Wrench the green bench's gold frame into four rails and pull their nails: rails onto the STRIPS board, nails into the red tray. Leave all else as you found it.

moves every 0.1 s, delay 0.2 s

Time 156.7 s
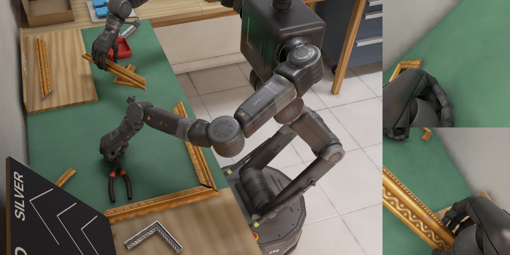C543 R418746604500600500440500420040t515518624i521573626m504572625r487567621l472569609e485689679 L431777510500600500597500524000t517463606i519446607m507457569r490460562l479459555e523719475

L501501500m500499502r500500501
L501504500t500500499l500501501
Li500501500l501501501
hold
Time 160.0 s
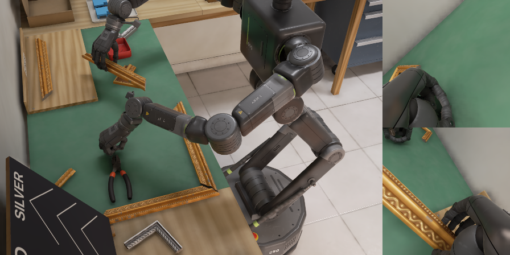C543 R418746604500600500440500420040t515518624i521573626m504572625r487567621l472569609e485689679 L430775514500600500597500524000t518461606i519450607m507456565r490459558l479458552e521719477

L501483500
L501480500
L501480499
L501486499
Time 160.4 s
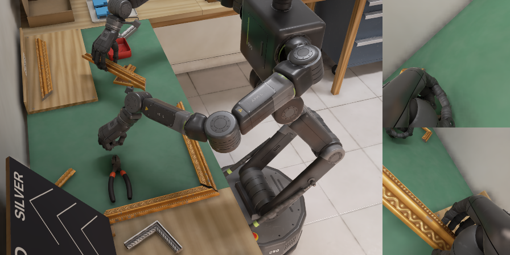C543 R418746604500600500440500420040t515518624i521573626m504572625r487567621l472569609e485689679 L429769514500600500597500524000t518461606i519450607m507456565r490458557l479458552e520716477

hold
hold
hold
R491500488501507501500 L521497495500510500500
R481501476502514502500 L542494491500520500500
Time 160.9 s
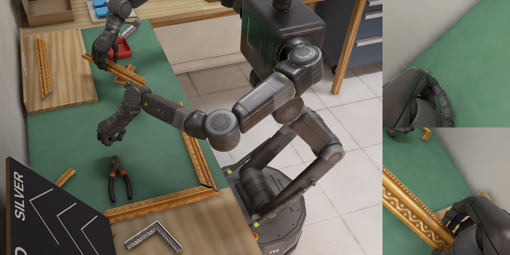C543 R418746604500600500440500420040t515518624i521573626m504572625r487567621l472569609e485689679 L429765514500600500597500524000t518461606i519450607m507456565r490458557l479458552e520714476

R477501469503517503500 L552493487500524500500
R477501469503517503500 L552494488500525500500e541492461
R476502471503518503500t505540486i498474492m501488496 L552494490500525500500e541489465
R475502473503518503500 L551493491501525499500
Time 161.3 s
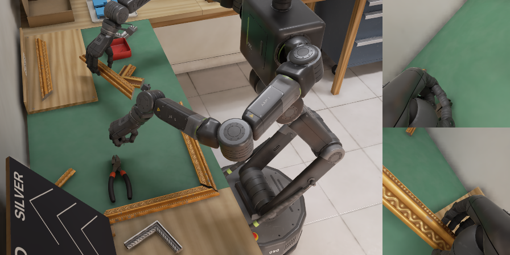C543 R411747596498600502428501431040t515518624i521573626m504572625r487567621l472569609e480688670 L442763511499600500600501502000t518461606i519450607m507456565r490458557l479458552e531714464

R475502473503517503500e484495455 L551493491501525499500
R478502474503516503500e486496454 L551493490500525499500
R486500482502511503500e493500471 L552493490500525499500
Rt502540486i500475492r501500501e497502488 L549494491501523499500
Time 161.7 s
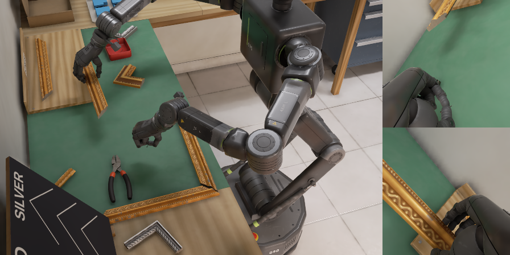C543 R400749585497600508413501451040t517518624i519573625m504571625r487566621l472569609e472686654 L463761507499600500594500467000t518461606i519450607m507456565r490458557l479458552e549709450

L531495495501515500500
L512497500
Rt501540486r500501501
L500500501500500499500
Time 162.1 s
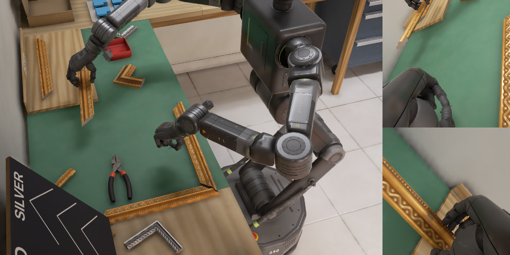C543 R396749580495599510408500460040t518518624i519573625m504571625r488566622l472569609e470686646 L481759503499600500580501440000t518461606i519450607m507456565r490458557l479458552e564704443

hold
Rt501540486r500502500 L501499500
hold
R501498502r500501500
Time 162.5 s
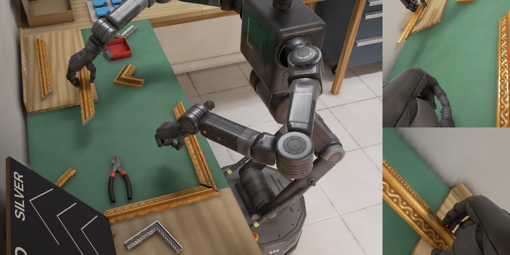C543 R396750580495599510409500460040t517518624i519573625m504572625r488567622l472569609e470686646 L481759503500600501580500440000t518461606i519450607m507456565r490458557l479458552e564704443

Rr500497500
hold
hold
Rr500499500 B501498500
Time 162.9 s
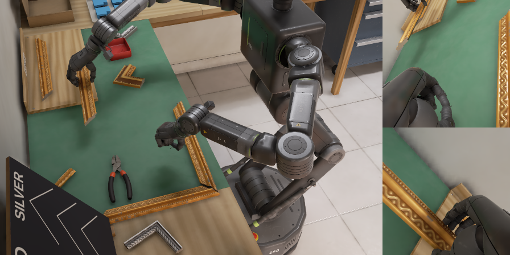C543 R396749581495599510409499460040t516518624i519573625m504572625r488568622l472569609e470686646 L481759503500600501580500440000t518461606i519450607m507456565r490458557l479458552e564704443

B502491500
B505480500
B508469500
B510460500
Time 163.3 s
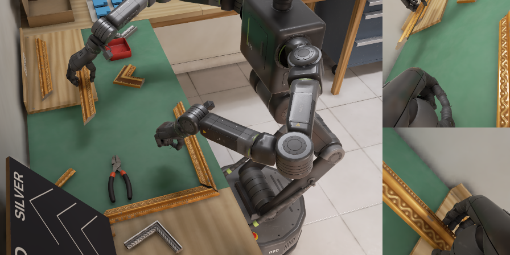C543 R396749581495599510409499460040t516518624i519573625m504572625r488567622l472569609e469686647 L481759503500600501580501440000t518461606i519450607m507456565r490458557l479458552e563704445

B512452500
B514445500
B515441500
B515438500
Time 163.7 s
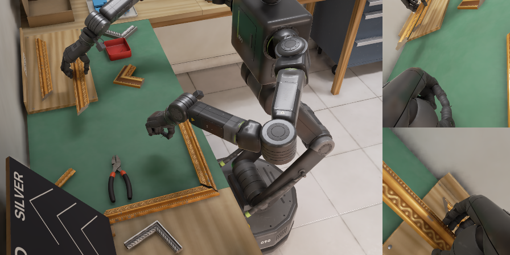C543 R386750597495599510408499460040t516518624i519573625m504572625r488567622l472569609e460686662 L471759519500600501580500439000t518461606i519450607m507456565r490458557l479458552e554705459

B515438500
B516438500
B515440500
Rt501540486i501475492 B514443500
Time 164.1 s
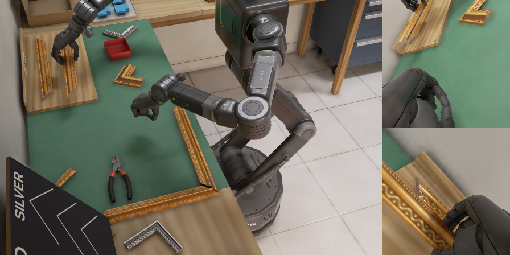C543 R372750620495599510408499460040t516518624i519573625m504572625r488567622l472569609e446686685 L457759542500600501580500440000t518461606i519450607m507456565r490458557l479458552e540705482

B513450500
B511458500
B508466500
B506475501
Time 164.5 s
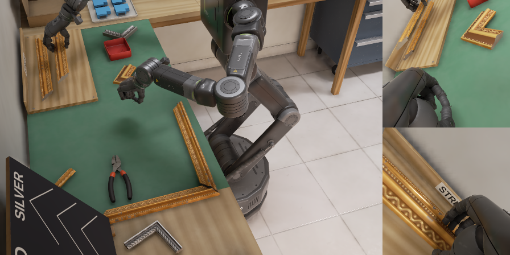C543 R358750642495599510409499460040t515518624i520573625m504572625r488568622l472569609e432686707 L443759564500600500580500440000t518461606i519450607m507456565r490458557l479458552e526704504

Rr500497499 B504486501
hold
hold
hold
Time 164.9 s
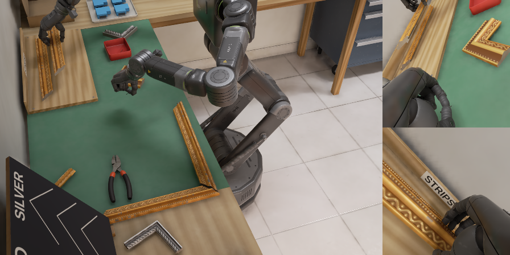C543 R352750651495599510409499459040t514518624i521573625m505572625r488568622l472569609e426686716 L438759574500600500580500440000t518461606i519450607m507456565r490458557l479458552e521704514

hold
hold
Rt504540486r500496499
hold
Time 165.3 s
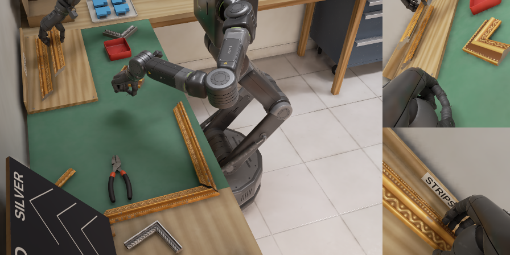C543 R353749650495599510409499459040t514518624i521573625m505572625r487568622l472569609e426686716 L438759573500600501580500440000t518461606i519450607m507456565r490458557l479458552e521704514

hold
hold
R500512501
R500526501
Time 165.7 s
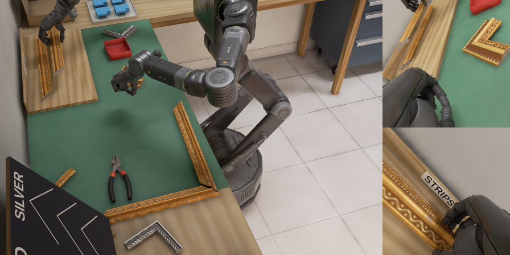C543 R352750651495599510409499459040t515518624i521573625m505572625r487567622l472569609e426686716 L438759573500600500580500440000t518461606i519450607m507456565r490458557l479458552e520704514

R500533502
R499529502
R500525501
R501520500
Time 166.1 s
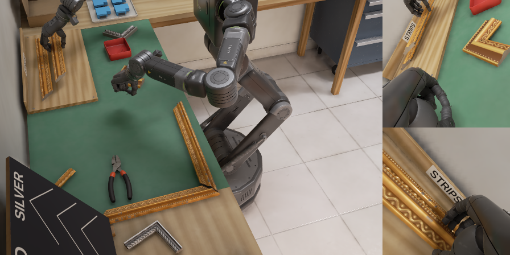C543 R352759651495599510409500459040t515518624i521573625m505572625r487567622l472569609e426691715 L438759573500600501580500440000t518461606i519450607m507456565r490458557l479458552e520704514

R499513500
R497508500
R495504499e499502492
R494501498e499500491
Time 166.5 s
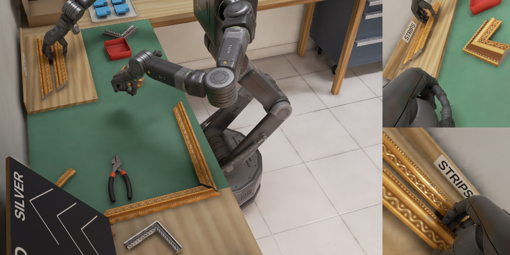C543 R351768651495599510409500459040t515518624i521573625m505572625r487567622l472569609e426696713 L438759573500600501580500440000t518461606i519450607m507456565r490458557l479458552e520704514

hold
R500500500
hold
hold
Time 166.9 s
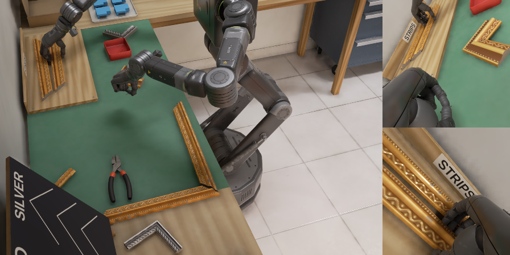C543 R349769650495599510409499459040t515518624i521573625m505572625r487567622l472569609e425697711 L438759573500600501580500440000t518461606i519450607m507456565r490458557l479458552e520704514

Rt503531492i499481495m500491497r501498500 L494499524
R500499501t501511498i500493499m500497499r500499500 L488500547
R500494501t500499500i500501500m500501500r500501500 L485500560
R500488501t499499500r500502500l500502500 L485500560
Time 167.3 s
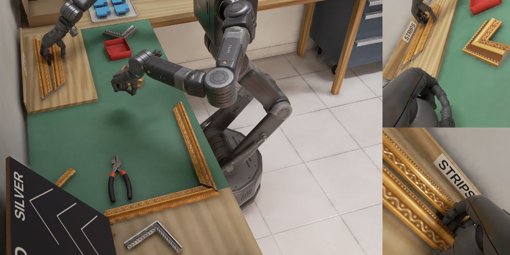C543 R349769650495599510409499459040t515518624i520573626m504572625r487567622l472569609e425697711 L437759576500600501580500440000t518461606i519450607m507456565r490458557l479458552e518705515

R501476502t499499500i500502500m500502500r500503500l500503500 L486500559
R504468503t500499500i500502500m500502500r500503500l500503500 L487500558e454508531
R510467510500499500500t500495500i500505500m500506500r500508500l500508500 L486500558
R516472519499497499500t500492500i500510500m500510500r500514500l500513500 L486499557
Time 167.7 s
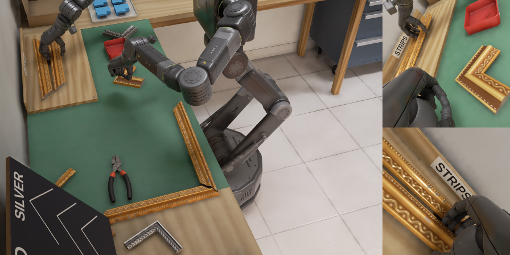C543 R349765650495599510409499459044t515515624i520575626m504574625r487568622l472570609e425695712 L430760601501600500580500440000t518461606i519450607m507456565r490458557l479458552e499711524

R524478532498494499500t500494500i500508500r500513500l501510500e512485544 L486500557
R531483540498493498500t500498500i500503500 L486500558
R535487545498492498500l500503500 L486500557
R537487546498491498500t500501500l500503500 L486500557e470501549
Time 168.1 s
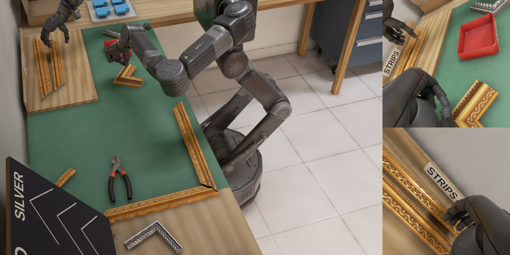C543 R355753658495600508410499455060t515509625i520584626m504583625r487582622l472583609e428688725 L424760625500600500580500440000t518461606i519450607m507456565r490458557l479458552e481714541

R537487546498491498500 L486500556
R538487546498492497500l500501500 L486499556
R537487546498492497500 L487500555
R537487546498491498500 L488500551500500501500
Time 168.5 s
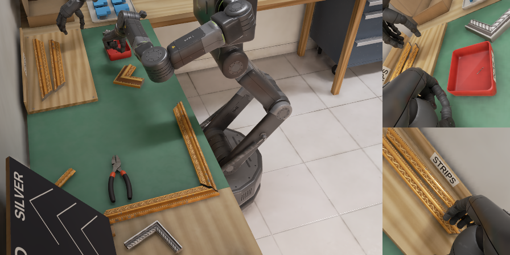C543 R370748677496600505416499445060t515509624i520584626m504584625r487585622l473587609e441686748 L418761650501600500580500440000t518461606i519450607m507456565r490458557l479458552e468715562

R537487546498491498500 L493499532
R535488543498492498500 L498499511
R523492526499495498500
R509496508
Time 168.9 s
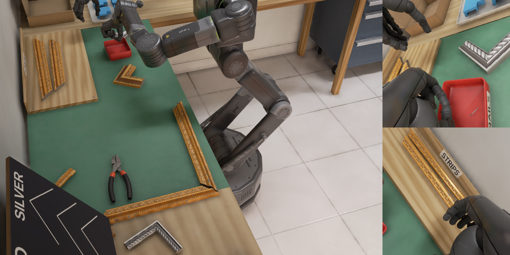C543 R385743697498600501424499435060t515509624i520584626m504584625r487585622l473587609e460688766 L413761670501600499580499440000t518461606i519450607m507456565r490458557l479458552e463715582

hold
hold
hold
hold
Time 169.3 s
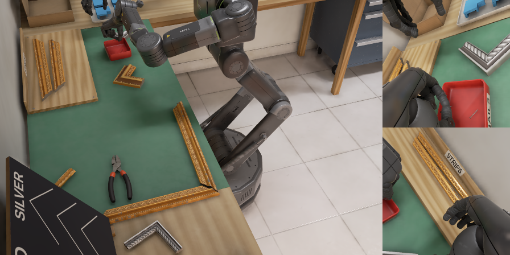C543 R391741703500600500427500432060t515509624i520584626m504584625r487585622l473587609e467689771 L413761670500600500580500440000t518461606i519450607m507456565r490458557l479458552e463716581

L501498500
L501498500
hold
hold
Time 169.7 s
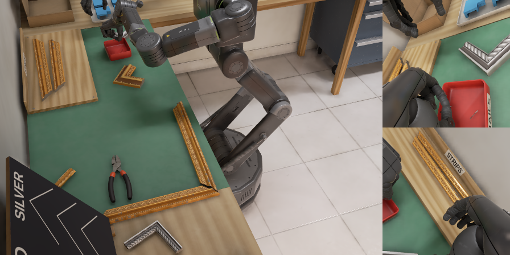C543 R391741703500600500427500432060t515509624i520584626m504584625r487585622l473587609e467689770 L413761670500600500580500440000t518461606i519450607m507456565r490458557l479458552e463716582

L506508505
L511517510
L510522508e502509507
L505522503
L502521499
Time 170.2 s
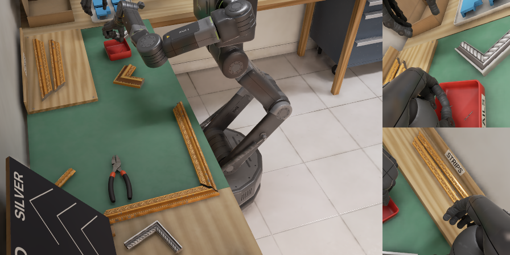C543 R391741703500600500427500432060t515509624i520584626m504584625r487585622l473587609e467689770 L415764672500600500580500440000t518461606i519450607m507456565r490458557l479458552e463718583

L502521499
L501512499
hold
hold
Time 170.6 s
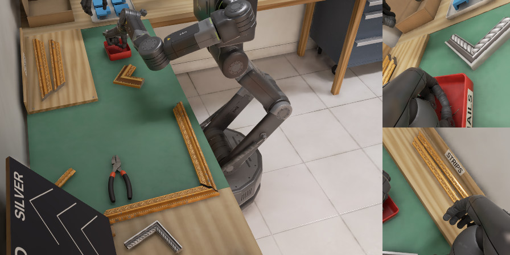C543 R391741703500600500427500432060t515509624i520584626m504584625r487585622l473587609e467689770 L416774673500600500580500440000t518461606i519450607m507456565r490458557l479458552e465722584

L501499499
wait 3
L500499498
hold
hold
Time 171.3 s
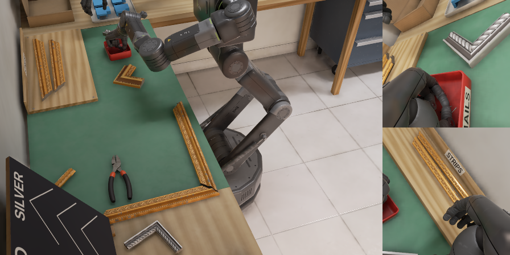C543 R391741703500600500427500432060t515509624i520584626m504584625r487585622l473587609e467689770 L416775673500600500580500440000t518461606i519450607m507456565r490458557l479458552e465723584

hold
Lt500498499i500499500m500500502r500501504l501502502
Lt500501500i500497501m499499504l500501503
Lt500506500i499492501m499499504
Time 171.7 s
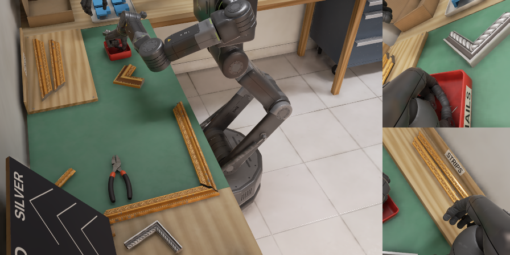C543 R391741703500600500427500432060t515509624i520584626m504584625r487585622l473587609e467689770 L416775673500600500580500440000t518461606i519450607m507455565r490458558l479458552e465723584

Lt500509500i498490500m500501506r500500502l501502503
Lt500506500r500500502l501502503
Lm500501504r500500502
Li500498500r500500502l500500502
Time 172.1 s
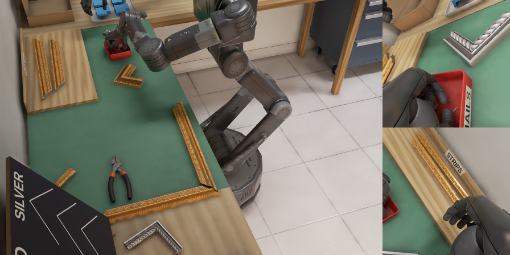C543 R391741703500600500427500432060t515509624i520584626m504584625r487585622l473587609e467689770 L416775673500600500580500440005t517468606i518440608m506456571r490459562l479461556e465723584

Lr500500502
L501493500r500500502
L501483500l500500501
L501472499
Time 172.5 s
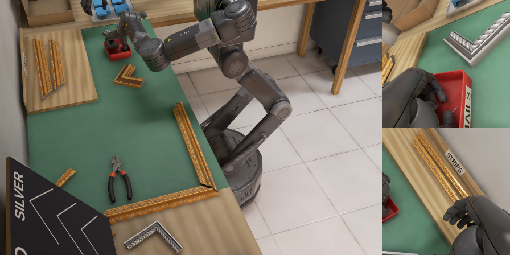C543 R391741703500600500427500432060t515509624i520584626m504584625r487585622l473587609e467689770 L416775673500600500580500440007t517469606i518437608m506456574r490459565l479461559e465723584

L501465499
L501461499e493478499
L501460500e491468499
L502469500e492469499
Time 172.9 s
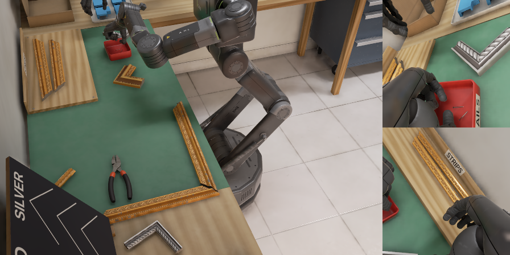C543 R391741703500600500427500432060t515509624i520584626m504584625r487585622l473587609e467689770 L416763673500600500580500440007t517469606i518437608m506456574r490459566l479461559e464718583

L502484499
hold
hold
hold
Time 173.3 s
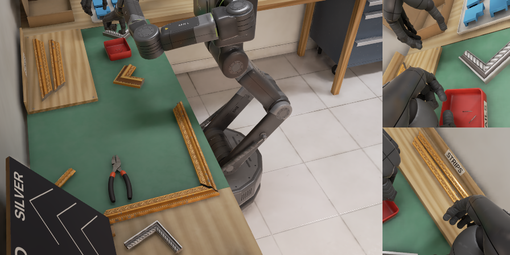C543 R391741703500600500427500432060t515509624i520584626m504584625r487585622l473587609e467689770 L416753673500600500580500440007t517469606i518437608m506456574r490459566l479461559e461708582

Lt500501501i499499502m500500501
Lt501507509i499490511m499500511r499500504l500500501
Lt501522517i499475517m498486535r499499526l501502514
Lt498535515i502465513m498463546r497474550l499490538
Lt499534506i502471503m499443535r497444548l493458546
Lt497521500i504485499m500459515r499444526l492438527
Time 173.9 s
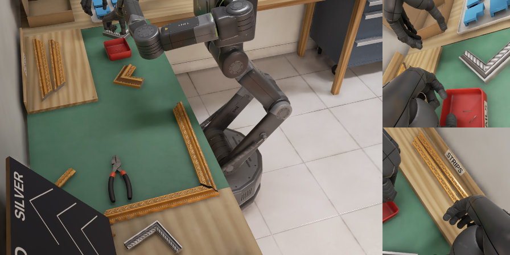C543 R391741703500600500427500432060t515509624i520584626m504584625r487585622l473587609e467689770 L416753673500600500580500440023t518478617i517424621m505455591r490461575l479463564e461708582

Lm500476501r500461504l495451504
Li502497499m500489499r500482498l499474493
Ll500490495
hold
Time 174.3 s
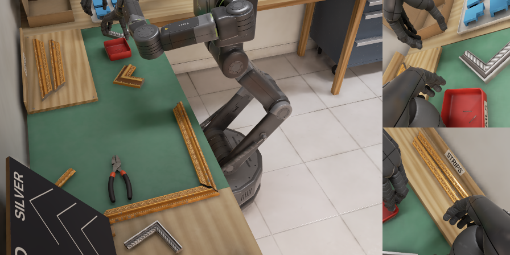C543 R391741703500600500427500432060t515509624i520584626m504584625r487585622l473587609e467689770 L416753673500600500580500440096t515512623i520396625m504401626r488401623l472405607e461708582

hold
hold
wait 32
R517502479500485500500 L506498472500498500500
R532505459500470500500 L511498444500496500500
